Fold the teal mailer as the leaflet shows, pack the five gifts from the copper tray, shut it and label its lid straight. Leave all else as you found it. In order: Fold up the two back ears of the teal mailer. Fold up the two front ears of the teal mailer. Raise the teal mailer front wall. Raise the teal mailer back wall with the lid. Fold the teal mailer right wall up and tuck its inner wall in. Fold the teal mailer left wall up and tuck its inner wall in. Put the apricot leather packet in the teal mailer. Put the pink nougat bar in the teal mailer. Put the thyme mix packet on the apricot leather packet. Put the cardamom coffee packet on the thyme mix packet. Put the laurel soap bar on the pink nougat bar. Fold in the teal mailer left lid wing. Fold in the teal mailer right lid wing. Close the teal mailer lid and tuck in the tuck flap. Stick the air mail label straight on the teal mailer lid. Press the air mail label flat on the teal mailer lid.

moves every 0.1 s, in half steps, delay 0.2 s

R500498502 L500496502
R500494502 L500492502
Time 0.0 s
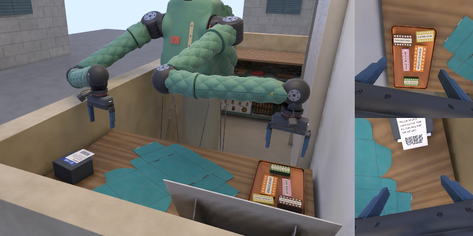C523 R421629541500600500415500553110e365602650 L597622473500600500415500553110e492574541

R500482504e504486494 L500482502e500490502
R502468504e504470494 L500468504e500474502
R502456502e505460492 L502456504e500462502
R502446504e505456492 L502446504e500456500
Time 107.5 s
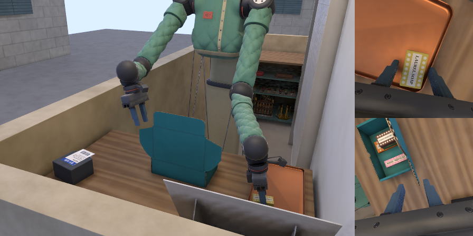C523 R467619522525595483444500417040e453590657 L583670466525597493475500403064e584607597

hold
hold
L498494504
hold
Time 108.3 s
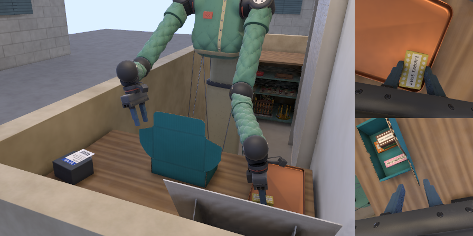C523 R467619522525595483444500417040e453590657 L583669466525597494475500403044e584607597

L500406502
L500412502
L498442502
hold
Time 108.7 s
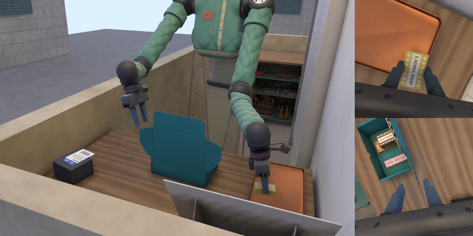C523 R467619522525595483444500417040e453590657 L583652466524597493475499403044e582606597

L500496502
hold
hold
hold
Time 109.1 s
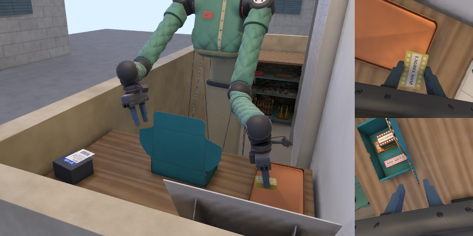C523 R467619522525595483444500417040e453590657 L583650466525597494475500403044e582606597

L498494506
L498492506
hold
hold
hold
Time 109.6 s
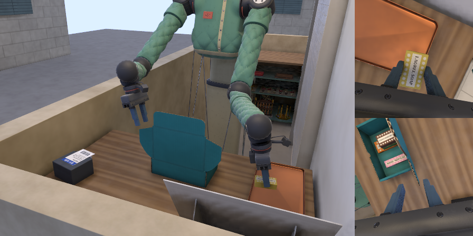C523 R467619522525595483444500417040e453590657 L583650467525597493475500403044e581606597

L491496523500516500500
L483494547500534500500
L472494570500550498500
L469492582500562498500
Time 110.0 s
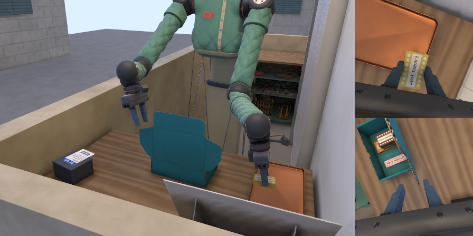C523 R467619522525595483444500417040e453590657 L581650471523597490463500407044e582611603

L466494590500568500500e529558578
L464494588500568500500e537552572
L455498579500568500500
L440498570502570500500
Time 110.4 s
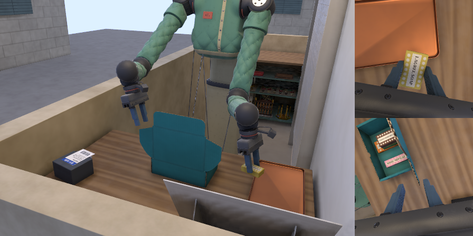C523 R467619522525595483444500417040e453590657 L574649489517596480423500436044e587625623

L425498555502570500500
L414498542500568500500
L410496536500570502500
L410496536500570502500
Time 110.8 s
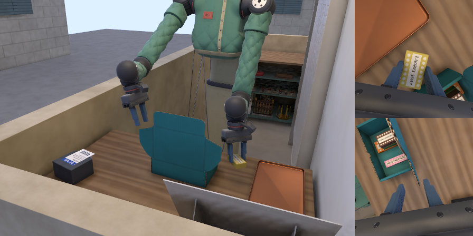C523 R467619522525595483444500417040e453590657 L559649502505596474402500482044e593630632

L410496534500570502500
L412496534500564500500
L412496534500544500500
L410496534500522500500
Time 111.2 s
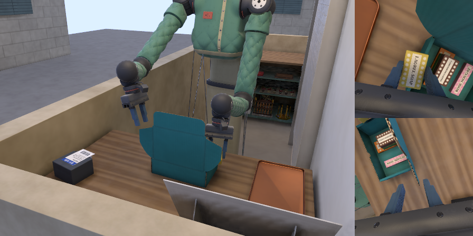C523 R467619522525595483444500417040e453590657 L539649509492597475406500533044e597631633

L408496534
L408494534500502502500
L410496536
L410496536
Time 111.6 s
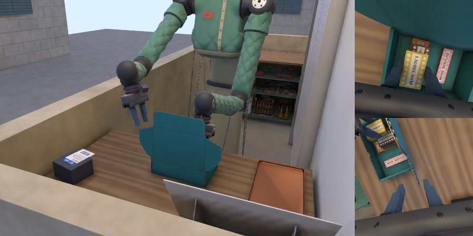C523 R467619522525595483444500417040e453590657 L519649516489597476409500543044e588630634

L418498531
L432502526
L455516519
L481530509
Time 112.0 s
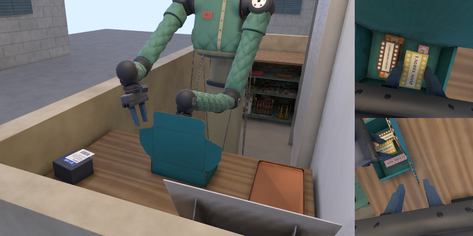C523 R466619522526595483444500417040e453590657 L501649522489597476409500543044e578628636

L496538502
L502542500
L502542498
L500542500
